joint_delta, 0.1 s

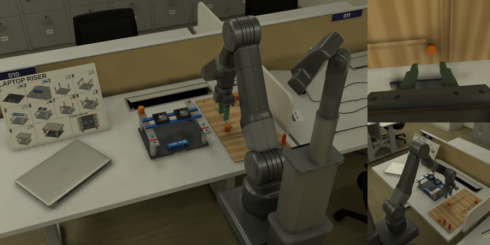R joints -1 40 92 0 49 -89, 537 -56 97, 0 0 -100, -100 0 0, 43. Torso joints 454. Base. Camera -843 581 1213, 75 -25 -61, -33 -94 -2

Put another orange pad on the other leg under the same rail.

R522514514498471480500 B500500500
